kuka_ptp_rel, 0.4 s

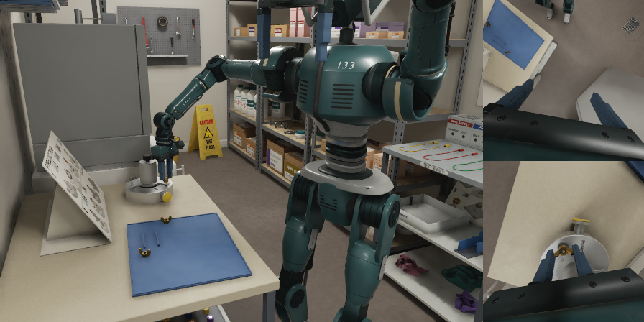R joints 74 97 -110 93 -87 52 -114, 282 -569 84, 5 3 -100, 94 32 6, 35. L joints 139 18 -128 55 -43 103 -153, 520 190 564, 0 0 -100, 0 100 0, 110. Torso joints 494. Base. Camera 1070 622 594, -67 -67 -31, -71 71 0

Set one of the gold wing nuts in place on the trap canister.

R: PTP_REL {A1 -0.23, A2 0.09, A3 0.15, A4 0.16, A5 -0.13, A6 -0.28, A7 2.49}
R: GRIP(23.2)
